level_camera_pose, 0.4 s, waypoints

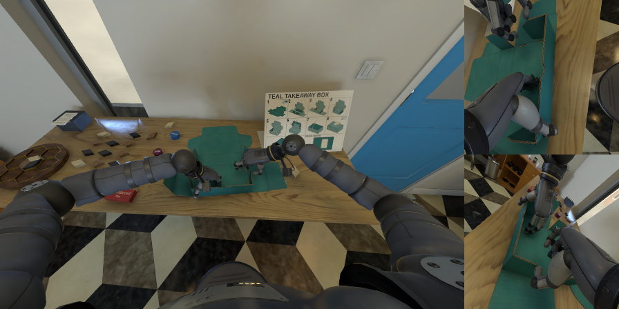R 60 538 369, -22 98 3, -97 -22 12, 29, tips 16 17 107, 16 77 107, 6 44 74, -10 40 66, -21 39 60. L -103 581 309, -22 96 -18, -73 -29 -62, 96, tips 16 7 123, 21 -106 124, 4 -107 125, -12 -107 122, -28 -104 102. Base. Head -6 49. Camera 615, 0 75 66, 100 0 0
R515635342478598503403478512029t500500500i500500500m500500500r500500500l500500500 L474645327478596482427471438096t500500500i500500500m500500500r500500500l500500500 B500500500 E500500

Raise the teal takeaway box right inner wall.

R517631342480598501402480506029 L473648326474594478428466440096t499499501m500499502
